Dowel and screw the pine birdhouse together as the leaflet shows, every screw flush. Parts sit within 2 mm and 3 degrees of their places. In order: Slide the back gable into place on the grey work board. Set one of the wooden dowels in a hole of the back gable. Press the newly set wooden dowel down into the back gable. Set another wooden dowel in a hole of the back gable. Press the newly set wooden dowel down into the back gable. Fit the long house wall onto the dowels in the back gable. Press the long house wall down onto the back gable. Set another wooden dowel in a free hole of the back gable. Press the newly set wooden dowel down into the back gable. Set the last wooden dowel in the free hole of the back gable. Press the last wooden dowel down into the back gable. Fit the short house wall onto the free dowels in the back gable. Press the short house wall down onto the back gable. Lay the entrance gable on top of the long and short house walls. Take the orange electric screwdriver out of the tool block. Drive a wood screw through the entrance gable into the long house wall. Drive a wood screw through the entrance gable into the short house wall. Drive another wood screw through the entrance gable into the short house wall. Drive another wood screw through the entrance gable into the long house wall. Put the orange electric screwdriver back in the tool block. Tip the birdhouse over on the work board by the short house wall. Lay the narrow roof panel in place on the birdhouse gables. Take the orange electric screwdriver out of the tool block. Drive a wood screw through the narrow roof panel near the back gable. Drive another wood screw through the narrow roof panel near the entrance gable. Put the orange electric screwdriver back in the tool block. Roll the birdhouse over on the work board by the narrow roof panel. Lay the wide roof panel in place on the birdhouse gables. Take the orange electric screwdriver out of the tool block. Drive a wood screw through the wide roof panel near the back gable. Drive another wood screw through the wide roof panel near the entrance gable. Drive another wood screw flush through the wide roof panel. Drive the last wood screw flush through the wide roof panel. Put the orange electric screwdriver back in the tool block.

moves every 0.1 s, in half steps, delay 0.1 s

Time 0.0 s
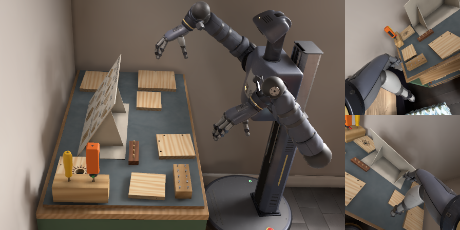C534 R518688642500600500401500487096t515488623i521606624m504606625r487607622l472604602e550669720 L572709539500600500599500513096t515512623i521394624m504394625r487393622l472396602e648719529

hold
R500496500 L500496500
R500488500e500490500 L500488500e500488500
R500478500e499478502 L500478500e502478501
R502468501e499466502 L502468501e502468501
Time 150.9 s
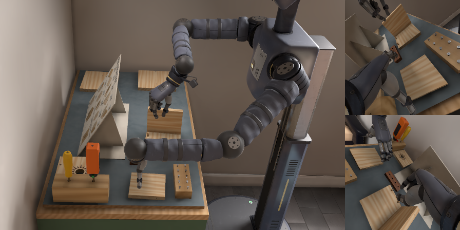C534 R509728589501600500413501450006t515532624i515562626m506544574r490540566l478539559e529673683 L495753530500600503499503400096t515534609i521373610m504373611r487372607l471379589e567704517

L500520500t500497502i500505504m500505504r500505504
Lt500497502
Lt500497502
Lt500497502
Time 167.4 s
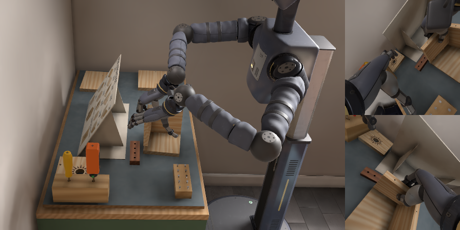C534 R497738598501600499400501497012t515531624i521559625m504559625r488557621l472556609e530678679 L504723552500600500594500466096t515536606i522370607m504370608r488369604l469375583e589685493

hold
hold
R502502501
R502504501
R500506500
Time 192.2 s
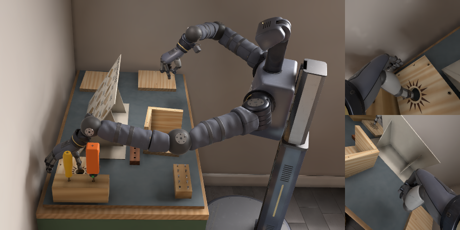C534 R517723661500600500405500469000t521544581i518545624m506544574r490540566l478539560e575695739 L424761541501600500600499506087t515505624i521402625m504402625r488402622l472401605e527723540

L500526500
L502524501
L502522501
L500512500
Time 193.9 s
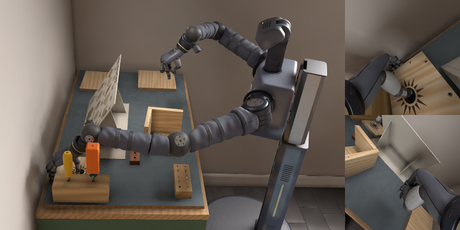C534 R517723661500600500405500469000t521544581i518545624m506544574r490540566l478539560e575695739 L423767541500600500600500506071t515498624i521411625m504412625r488413622l472417609e527726541

Lt500488500i500506500m500501500r500501500l500498500
Lt501477499i500511500m500504500r500502500
Lt501471498i499514500m500507500r501503500
Lr500504500
Lt501472497i499516499m500510499l500502500
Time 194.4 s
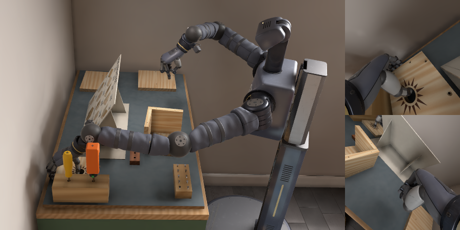C534 R517723661500600500405500469000t521544581i518545624m506544574r490540566l478539560e575695739 L424767541500600500600500506067t515495624i521413625m504412625r487412622l472415609e527726541

hold
hold
L501486498
L501472498
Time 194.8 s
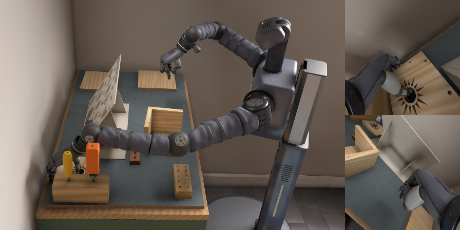C534 R517723661500600500405500469000t521544581i518545624m506544574r490540566l478539560e575695739 L423767541500600500600500506067t516495624i521413625m504413625r487413622l472417609e527726541

L498460499
L500452500
L502444501
L503440500
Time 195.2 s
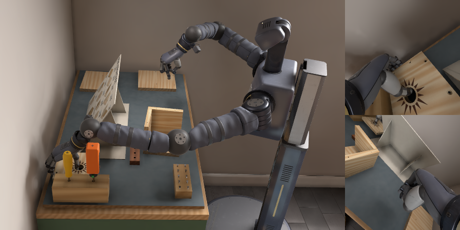C534 R517723661500600500405500469000t521544581i518545624m506544574r490540566l478539560e575695739 L423760541500600500600500506067t516495624i521413625m504413625r487413622l472417609e526723541

L504440498t499472497i500516499
L504438498
L503436500
L503440502
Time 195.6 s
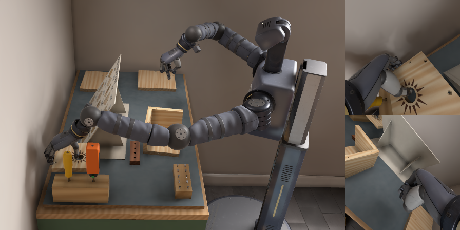C534 R517723661500600500405500469000t521544581i518545624m506544574r490540566l478539560e575695739 L424745540500600500600500506067t515495624i521413625m504413625r487413622l472417609e525715542

L503446502
L503456500
L501474498
hold
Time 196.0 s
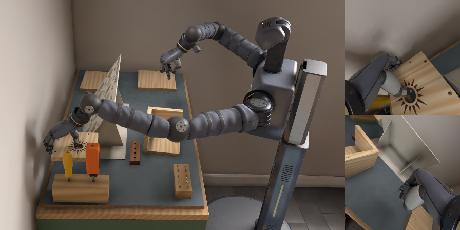C534 R517723661500600500405500469000t521544581i518545624m506544574r490540566l478539560e575695739 L424735540500600500600500506067t515495624i521413625m504413625r487413622l472417609e524710543

hold
hold
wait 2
L503498502
hold
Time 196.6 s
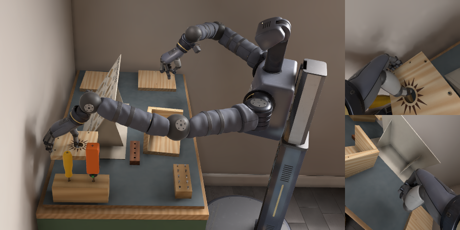C534 R517723661500600500405500469000t521544581i518545624m506544574r490540566l478539560e575695739 L424735540500600500600500506067t515495624i521413625m504413625r487413622l472417609e524709544

hold
hold
L522488501e513510465
Re503494500 L544478500e529520439
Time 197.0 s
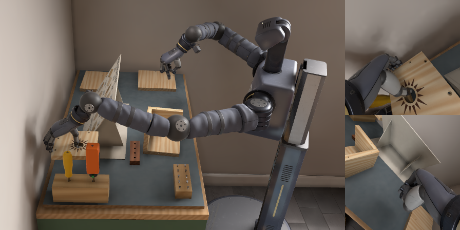C534 R516723661500600500405500469000t521544581i518545624m506544574r490540566l478539560e575695739 L426734541500600500600500506067t515495624i521413625m504413625r487413622l472417609e526711540

L564474497e538524431
L574472500e542522432
L585478502e552522429
L593484505e556516429
